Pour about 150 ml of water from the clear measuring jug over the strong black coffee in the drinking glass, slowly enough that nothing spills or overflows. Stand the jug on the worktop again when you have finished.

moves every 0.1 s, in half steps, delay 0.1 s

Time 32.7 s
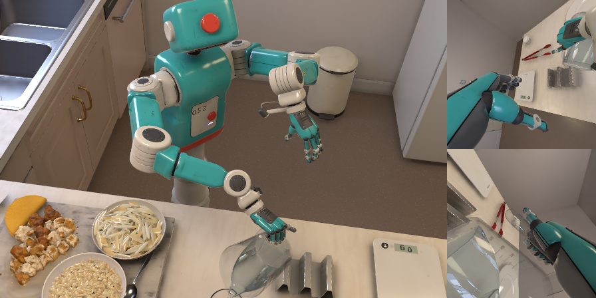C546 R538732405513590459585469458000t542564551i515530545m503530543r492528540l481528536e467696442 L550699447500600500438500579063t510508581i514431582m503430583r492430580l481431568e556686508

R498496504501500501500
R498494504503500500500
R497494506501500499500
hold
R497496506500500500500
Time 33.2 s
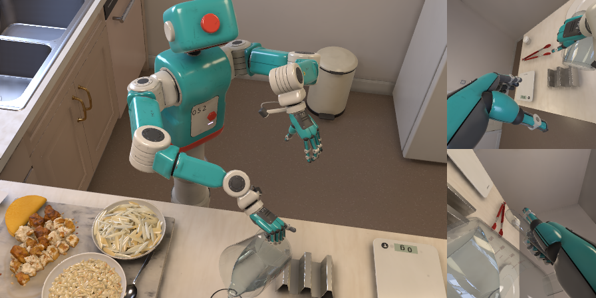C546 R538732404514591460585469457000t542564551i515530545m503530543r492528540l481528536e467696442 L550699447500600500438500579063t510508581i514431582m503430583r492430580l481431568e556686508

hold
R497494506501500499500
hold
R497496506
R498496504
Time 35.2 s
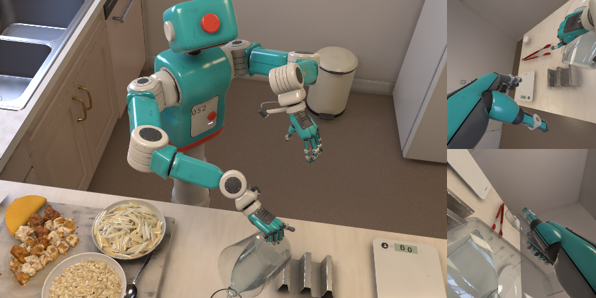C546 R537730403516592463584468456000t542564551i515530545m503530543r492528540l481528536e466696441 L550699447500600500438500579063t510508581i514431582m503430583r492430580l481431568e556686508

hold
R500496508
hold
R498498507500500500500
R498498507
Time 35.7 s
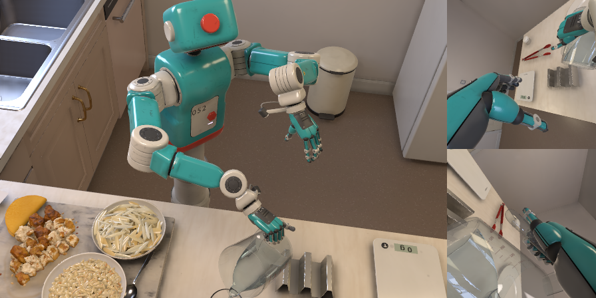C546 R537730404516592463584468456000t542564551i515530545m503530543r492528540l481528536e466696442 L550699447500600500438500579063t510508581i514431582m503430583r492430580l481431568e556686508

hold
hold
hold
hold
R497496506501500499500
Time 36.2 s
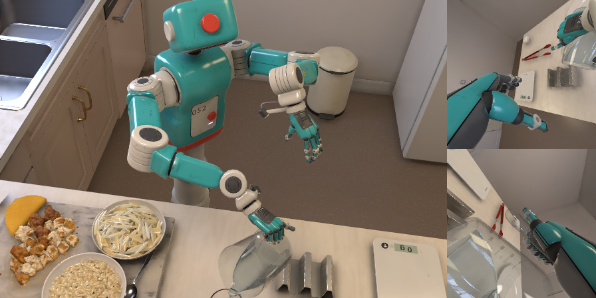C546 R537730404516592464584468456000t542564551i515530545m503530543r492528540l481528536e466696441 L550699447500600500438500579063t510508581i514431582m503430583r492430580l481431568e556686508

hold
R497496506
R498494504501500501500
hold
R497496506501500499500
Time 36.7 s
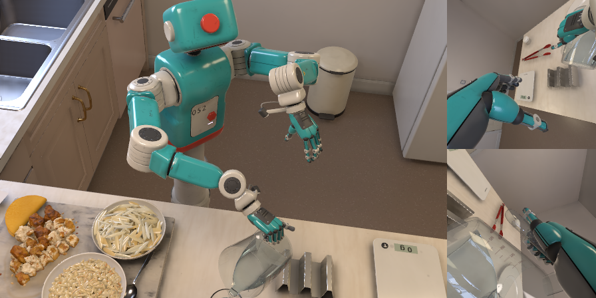C546 R537730403517592465584468456000t542564551i515530545m503530543r492528540l481528536e465696442 L550699447500600500438500579063t510508581i514431582m503430583r492430580l481431568e556686508

R497496506
R497496506
R497494506
R497494506501500499500
hold
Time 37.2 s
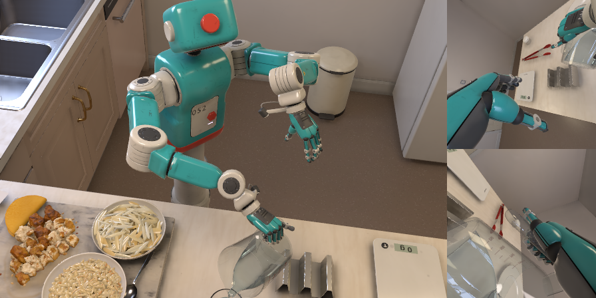C546 R537730403518592466583467456000t542564551i515530545m503530543r492528540l481528536e465696441 L550699447500600500438500579063t510508581i514431582m503430583r492430580l481431568e556686508

R498496504
hold
R497496506503500500500
R497496506
hold
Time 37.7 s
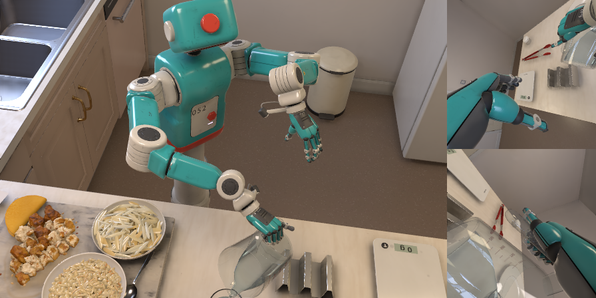C546 R537729403519593467583467455000t542564551i515530545m503530543r492528540l481528536e465696441 L550699447500600500438500579063t510508581i514431582m503430583r492430580l481431568e556686508

R497496506500500500500
R497494506
R497494506501500499500
hold
hold
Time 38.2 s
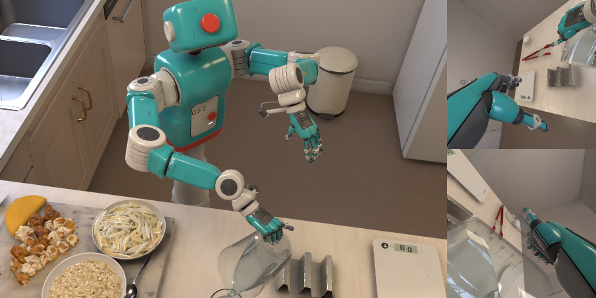C546 R537729403520593468583467455000t542564551i515530545m503530543r492528540l481528536e464696441 L550699447500600500438500579063t510508581i514431582m503430583r492430580l481431568e556686508

R497496506
R497496506500500500500
R500500508499500501500
R504506513494500505500
R508512517487500509500
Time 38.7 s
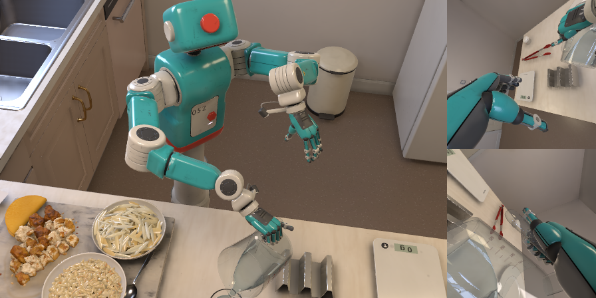C546 R537729403519592467583467455000t542564551i515530545m503530543r492528540l481528536e465696441 L550699447500600500438500579063t510508581i514431582m503430583r492430580l481431568e556686508

R510518520482500513500
R513524523479500519500
R515524525476502522500
R516514526474500522500
R516504526472500523500
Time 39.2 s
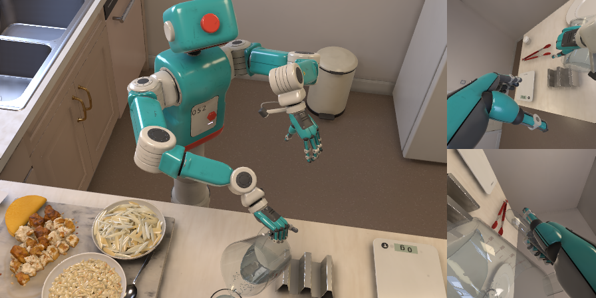C546 R540735407504586449588473461000t542564551i515530545m503530543r492528540l481528536e471697442 L550699447500600500438500579063t510508581i514431582m503430583r492430580l481431568e556686508

R513500523472500523500
R512498522474500522500i500500495
R508498517477500519500
R505496514481500518500
R502498511485500514500
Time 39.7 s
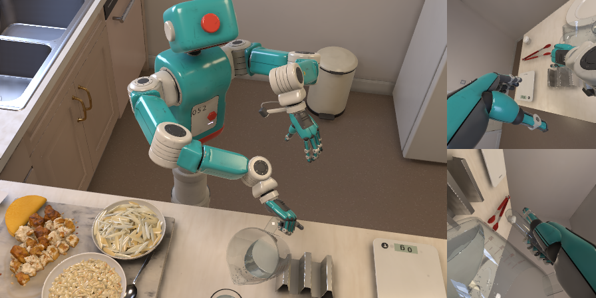C546 R543735411490572432592481466000t542564551i515530545m503529543r492528540l481528536e479696445 L551699447500600500438500579063t510508581i514431582m503430583r492430580l481431568e556686508

R500498508491500508500
R498498507496500504500
hold
R497496503
hold
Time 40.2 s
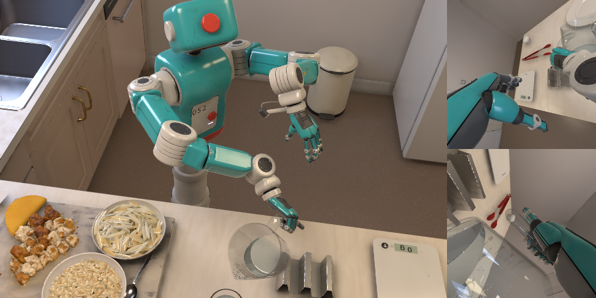C546 R544735411487569429593483467000t542564551i515530545m503529543r492528540l481528536e480695446 L551699447500600500438500579063t510508581i514431582m503430583r492430580l481431568e556686508

hold
hold
hold
R497498503
R496498501
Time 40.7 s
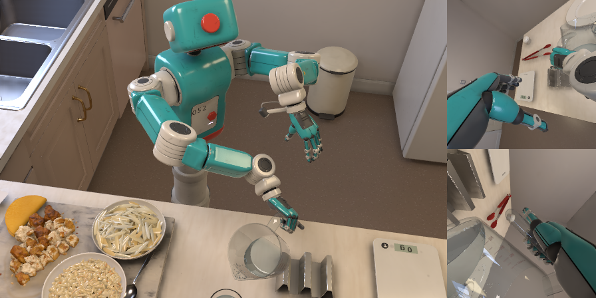C546 R544735411487569429593483467000t542564551i515530545m503529543r492528540l481528536e480695446 L551699447500600500438500579063t510508581i514431582m503430583r492430580l481431568e556686508

hold
hold
R498496504
hold
R495500510499500501500
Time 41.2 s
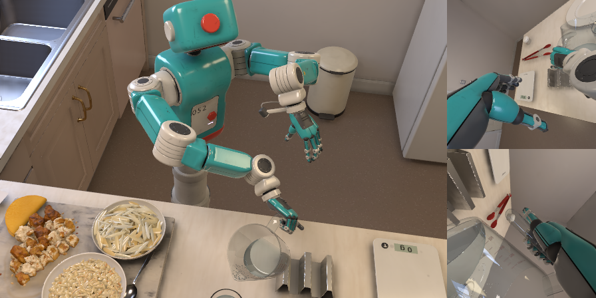C546 R544735411487569429593483467000t542564551i515530545m503529543r492528540l481528536e480695446 L551699447500600500438500579063t510508581i514431582m503430583r492430580l481431568e556686508

R489504515497500503500
R483508526494500505500
R476510536488502511500
R473514544482502516500
R471516546478504520500
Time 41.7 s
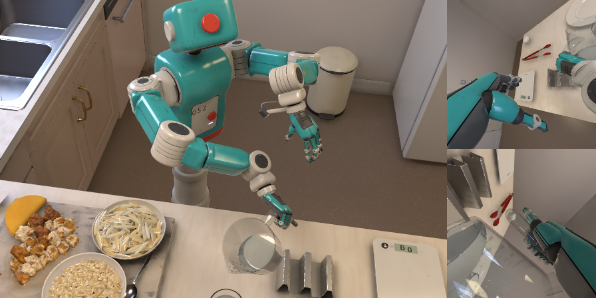C546 R539738417482562424594487467000t542564551i515530545m503529543r492528539l481528536e479695446 L550699447500600500438500579063t510508581i514431582m503430583r492430580l481431568e556686508

R471516546474504522500
R471516546472504523500
R471518543473506524500
R470520538473506524500
R469524537473506524500
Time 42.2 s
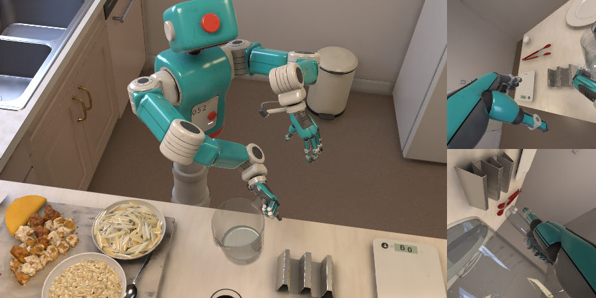C546 R532742428468537413594498465000t542564551i515530545m504529543r492528539l481528536e485697449 L551699447500600500438500579063t510508581i514431582m503430583r492430580l481431568e556686508

R465530535475508523500
R458536531481508518500
R455544525490508509500
R461548517496506504500e500546500
R471548510499504501500
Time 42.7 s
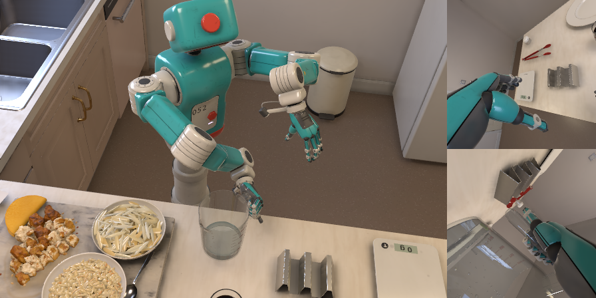C546 R521754434459521411591504459000t542564551i515530544m504529543r492528539l481528536e490706451 L551699447500600500438500579063t510508581i514431582m503430583r492430580l481431568e556686508

R481544506
R491538505
R496528504
R497518503
R497510503
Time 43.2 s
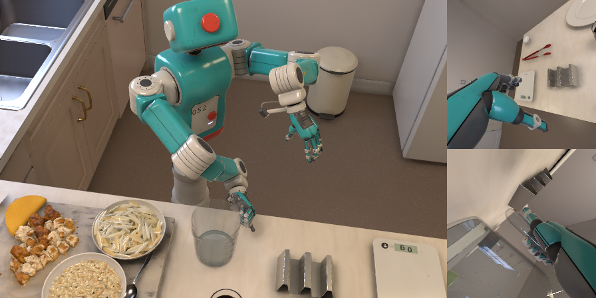C546 R519762435459521411591504459000t542564551i515530544m504529543r492528539l481528536e490713452 L551699447500600500438500579063t510508581i514431582m503430583r492430580l481431568e556686508

hold
R499498501
hold
hold
hold
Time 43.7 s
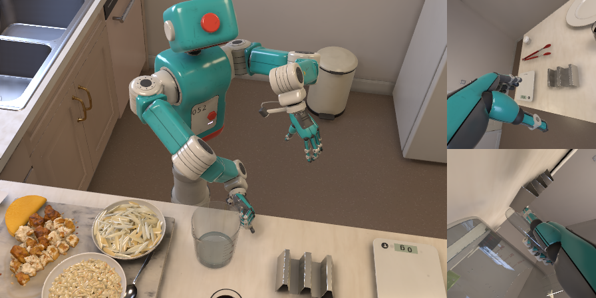C546 R519763435459521411591504459000t542564551i515530544m504529543r492528539l481528536e490714452 L551699447500600500438500579063t510508581i514431582m503430583r492430580l481431568e556686508

hold
hold
R499496501
hold
hold
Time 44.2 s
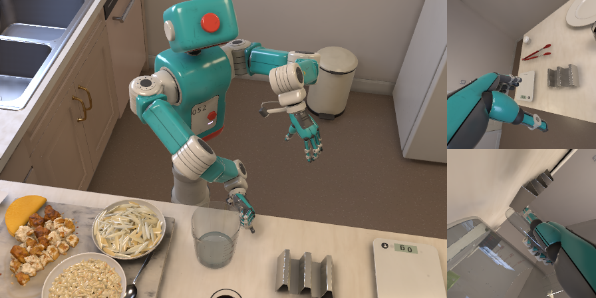C546 R519762435459521411591504459000t542564551i515530544m504529543r492528539l481528536e490713452 L551699447500600500438500579063t510508581i514431582m503430583r492430580l481431568e556686508

hold
R499500501i500500498m500500498r500500499l500501500
Ri500503510m500503513r501502513l500502510
Ri500515521m500516525r500514525l499510520
R497498503500500500500i500523522m500525528r499523528l498517522
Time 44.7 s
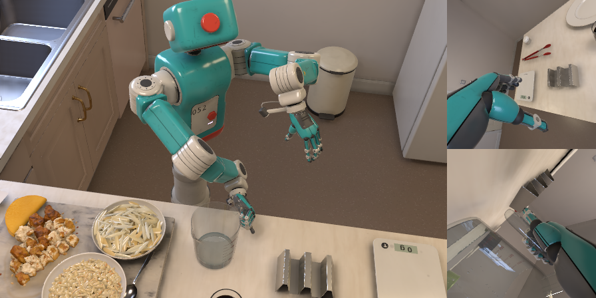C546 R519763435459521411591504459000t542563552i515532554m503531554r493529551l481529546e490714452 L551699447500600500438500579063t510508581i514431582m503430583r492430580l481431568e556686508

R497498503i501522515
R499498501i501513506
Rm500506502r500506502
Ri500501500l500501500
Rr500501500
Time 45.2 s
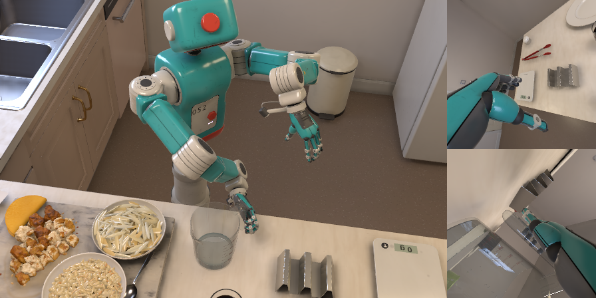C546 R519762435459521411591504459000t542563552i515553569m504555573r491552570l479545560e490713452 L551699447500600500438500579063t510508581i514431582m503430583r492430580l481431568e556686508

hold
hold
R503498506
R509498513
R517496522
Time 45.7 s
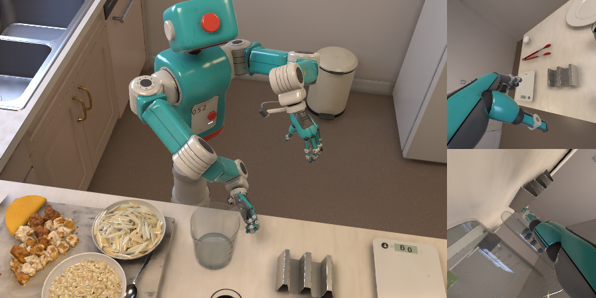C546 R521762436459521411591504459000t542563552i515553569m503555573r491551570l479545560e491714453 L551699447500600500438500579063t510508581i514431582m503430583r492430580l481431568e556686508

R527494529
R535486538e520510522
R541476544e522512524
R535462538e512506513
R527454529e504502504
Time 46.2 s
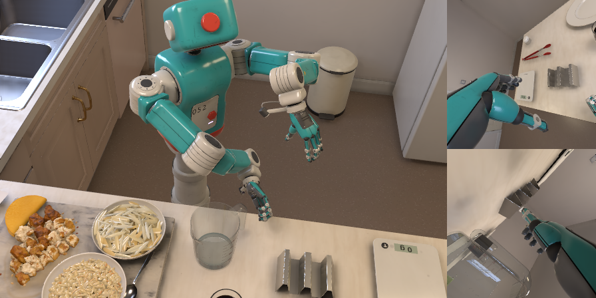C546 R530758445459521411591504459000t542563552i515553569m503555573r491551570l479545560e496715458 L551699447500600500438500579063t510508581i514431582m503430583r492430580l481431568e556686508

R515460516e499498499
R504470507e496498496
Re496498496
R497494500
hold
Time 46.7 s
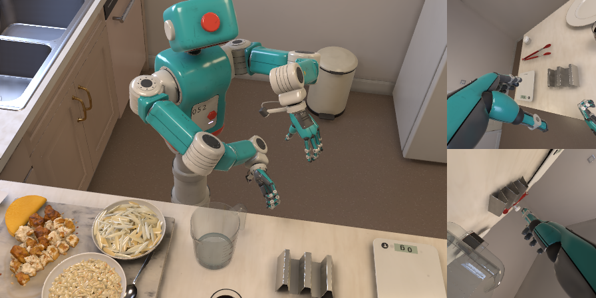C546 R532751447459521411591504459000t542563552i515553569m503555573r491551570l479545560e495715457 L551699447500600500438500579063t510508581i514431582m503430583r492430580l481431568e556686508

hold
hold
hold
hold
hold
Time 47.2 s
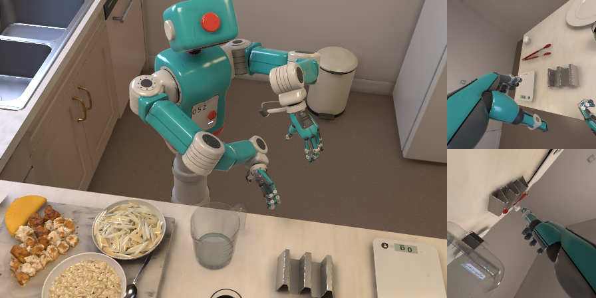C546 R532751447459521411591504459000t542563552i515553569m503555573r491551570l479545560e495715457 L551699447500600500438500579063t510508581i514431582m503430583r492430580l481431568e556686508

hold
hold
hold
hold
hold
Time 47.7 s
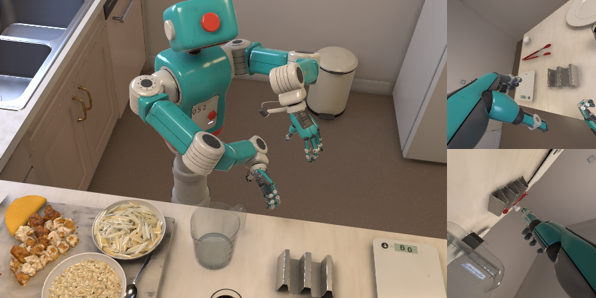C546 R532751447459521411591504459000t542563552i515553569m503555573r491551570l479545560e495715457 L551699447500600500438500579063t510508581i514431582m503430583r492430580l481431568e556686508

hold
hold
hold
hold
hold
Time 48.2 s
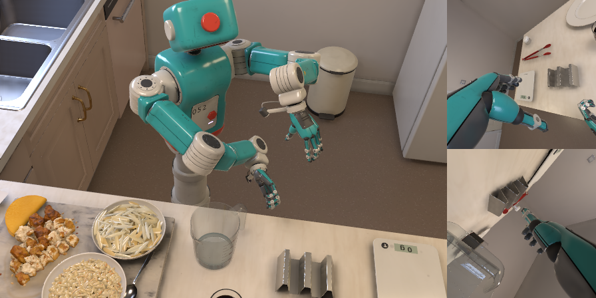C546 R532751447459521411591504459000t542563552i515553569m503555573r491551570l479545560e495715457 L551699447500600500438500579063t510508581i514431582m503430583r492430580l481431568e556686508

done
